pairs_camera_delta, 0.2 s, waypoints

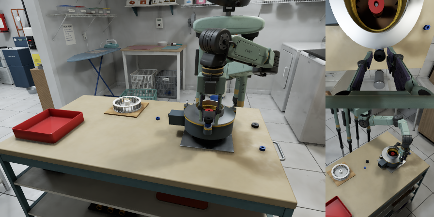R 157 28 661, 3 91 42, 95 10 -29, 37. Base. Camera 456, -3 -91 -42

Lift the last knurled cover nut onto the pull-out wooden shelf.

position x=+0 y=+0 z=+0 rotation rx=+0.0 ry=+0.1 rz=+0.0 grip=-20 | base forward=+0 left=+0 turn_left=+0.0
